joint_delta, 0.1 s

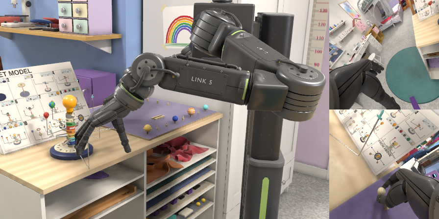R joints 23 60 -49 106 24 -55 61, 493 -312 45, 1 0 -100, 99 -16 1, 6, tips 13 27 104, 13 54 105, 6 37 54, -8 33 50, -18 33 45. L joints 114 134 -113 134 66 -62 14, 287 470 217, 0 0 -100, -99 -17 0, 81, tips 13 10 103, 18 -89 104, 3 -90 105, -11 -90 102, -24 -88 86. Torso joints 809. Base. Camera 57 1223 525, 13 -95 -27, -99 -14 2

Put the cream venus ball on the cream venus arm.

R532527477593541478451494t501513496i502488496m500501498r500501499l500501499 L500500499499499501500500 B500500500
